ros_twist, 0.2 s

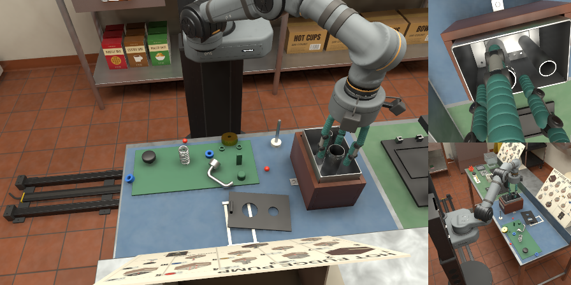R 589 262 939, -1 0 -100, -86 -51 1, 56. Base. Camera 1081 -63 1571, -66 3 -75, 8 100 -3

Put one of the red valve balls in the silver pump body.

twist: {linear: {x: -0.038, y: -0.077, z: 0.134}, angular: {x: 0.00, y: 0.01, z: -0.31}}
gripper: {position: 0.034}
cmd_vel: {linear: {x: 0.000, y: 0.000}, angular: {z: 0.00}}
